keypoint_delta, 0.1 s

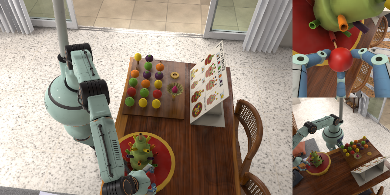R 16 1027 430, 40 78 48, 91 -41 -9, 44, tips 0 -31 146, 26 15 146, -26 14 146. Base. Camera 1997, 0 77 64, 100 -1 0

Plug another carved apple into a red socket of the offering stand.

R497510509515492500488504502t500516493i478488489m521488491 B500500500
